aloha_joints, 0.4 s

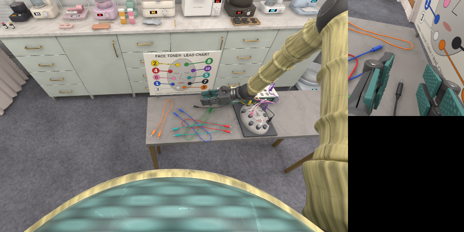R joints 110 21 4 92 73 -57 21, 780 -180 100, 21 87 -44, 97 -23 1, 44. Torso joints 787. Base. Camera 124 -1 807, 60 0 -80, 0 -100 0
[1.914, 0.367, 0.071, 1.605, 1.272, -0.987, 0.360, 0.39, 0.787, 0.000, 0.000, 0.000]

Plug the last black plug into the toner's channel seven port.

[1.805, 0.408, 0.140, 1.548, 1.321, -1.040, 0.306, 0.39, 0.788, 0.000, 0.000, 0.000]
